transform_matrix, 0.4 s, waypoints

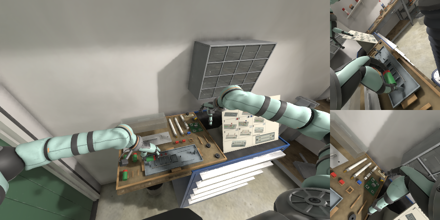R 449 -337 1188, 0 0 -100, 100 0 0, 81, tips 13 -10 103, 20 89 104, 5 90 105. L 356 -23 1077, 0 1 -100, -2 100 1, 37, tips 13 -14 105, 20 -64 105, 6 -64 105. Base. Head -14 38. Camera 78 -23 1580, 76 -19 -62, -24 -97 0
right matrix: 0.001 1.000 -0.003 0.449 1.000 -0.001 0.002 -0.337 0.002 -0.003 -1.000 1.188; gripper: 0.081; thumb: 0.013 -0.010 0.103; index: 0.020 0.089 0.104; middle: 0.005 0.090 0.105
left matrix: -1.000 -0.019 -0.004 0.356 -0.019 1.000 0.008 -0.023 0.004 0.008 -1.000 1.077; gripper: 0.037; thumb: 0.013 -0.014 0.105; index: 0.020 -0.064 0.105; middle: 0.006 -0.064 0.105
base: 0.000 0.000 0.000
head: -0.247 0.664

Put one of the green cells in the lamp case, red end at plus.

left matrix: -0.843 -0.537 -0.006 0.360 -0.537 0.843 0.005 -0.051 0.003 0.007 -1.000 1.076; gripper: 0.022; thumb: 0.013 -0.028 0.102; index: 0.020 -0.057 0.105; middle: 0.005 -0.058 0.104
